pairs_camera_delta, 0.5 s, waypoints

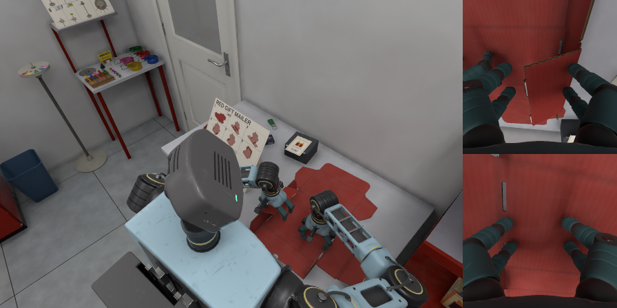R 309 309 1042, 8 71 70, -82 -35 45, 59, tips 19 -41 131, 19 35 130, -19 42 131, -19 -41 130. L 171 200 1043, 27 60 75, -70 -42 58, 69, tips 18 43 131, 19 -43 131, -19 -43 131, -19 41 131. Base. Camera 991, -8 -71 -70

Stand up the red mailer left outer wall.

R: position x=+3 y=+7 z=+5 rotation rx=-0.1 ry=-0.1 rz=+0.1 grip=+8 thumb thumb_x=+0 thumb_y=-2 thumb_z=+0 index index_x=+0 index_y=+7 index_z=+1 middle middle_x=+0 middle_y=-1 middle_z=+1 ring ring_x=+0 ring_y=+0 ring_z=+0 | L: position x=-30 y=-20 z=+21 rotation rx=-6.3 ry=+6.4 rz=-2.9 grip=-3 thumb thumb_x=+0 thumb_y=-3 thumb_z=+0 index index_x=+0 index_y=+0 index_z=+0 middle middle_x=+0 middle_y=+0 middle_z=+0 ring ring_x=+0 ring_y=+2 ring_z=+0 | base forward=+0 left=+0 turn_left=-0.1
